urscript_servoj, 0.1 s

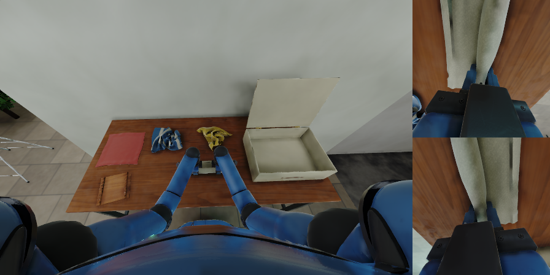R joints -17 8 83 0 -92 -73, 468 -97 17, 0 0 -100, 100 0 0, 26. L joints -23 11 81 0 -91 -68, 468 52 18, 0 0 -100, -100 0 0, 24. Torso joints 757. Base. Camera 103 -3 874, 60 -3 -80, -4 -100 0
servoj([-0.2955, 0.1451, 1.4561, 0.0002, -1.6062, -1.2764]) # right
rq_move(184) # right
servoj([-0.3960, 0.1854, 1.4070, 0.0038, -1.5923, -1.1789]) # left
rq_move(189) # left
set_torso([0.757])
set_base([0.000, 0.000, 0.0000])

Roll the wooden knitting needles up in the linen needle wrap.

servoj([-0.2935, 0.1520, 1.4410, 0.0006, -1.5986, -1.2780]) # right
rq_move(196) # right
servoj([-0.3943, 0.1917, 1.3915, 0.0039, -1.5839, -1.1809]) # left
rq_move(207) # left
set_base([0.000, 0.000, 0.0002])
